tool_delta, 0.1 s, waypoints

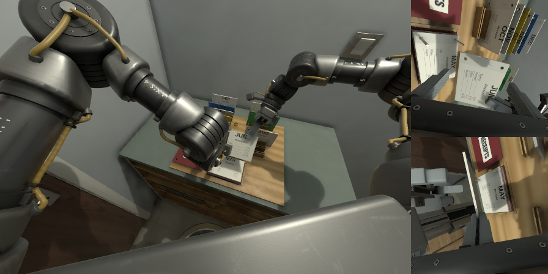R 173 421 341, -50 72 -48, 26 65 71, 3. L 72 425 307, 37 70 61, 24 -71 67, 110. Base. Camera 611, 0 78 63, 100 0 0

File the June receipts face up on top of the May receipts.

R507496505506501502497 L500500500500500500500 B500500501
